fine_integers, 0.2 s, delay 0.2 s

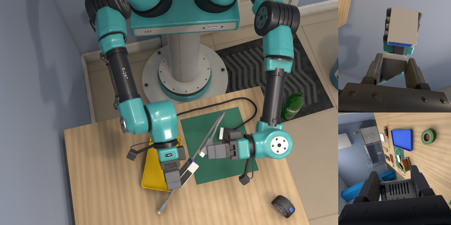R 908 -78 259, 86 12 -50, -49 -12 -87, 60. L 831 33 277, 7 -100 4, 42 6 90, 46. Camera 1165 -47 1358, -39 -3 -92, 5 100 -5
90807,-7822,25863,-17104,14211,-8687,5978,83108,3327,27696,14922,3879,-2989,4593

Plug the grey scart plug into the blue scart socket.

90798,-7825,25882,-17096,14210,-8682,4990,84124,2435,28131,14328,4544,-3402,3592
